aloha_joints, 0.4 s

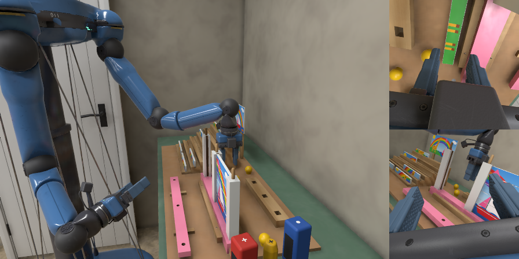R joints 32 -11 90 99 -105 52, 384 -153 192, 31 93 19, 79 -36 49, 94. L joints -5 32 76 0 -108 -58, 614 167 155, 0 0 -100, -89 -45 0, 40. Torso joints 721. Base. Camera 785 -752 581, -31 91 -29, 95 31 -3
[-0.090, 0.553, 1.333, 0.003, -1.882, -1.012, 0.43, 0.554, -0.184, 1.575, 1.728, -1.832, 0.911, 1.00, 0.721, 0.000, 0.000, 0.000]

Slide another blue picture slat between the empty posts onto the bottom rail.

[-0.095, 0.557, 1.298, 0.003, -1.851, -1.008, 0.43, 0.553, -0.182, 1.569, 1.726, -1.833, 0.906, 1.00, 0.723, 0.000, 0.000, 0.000]
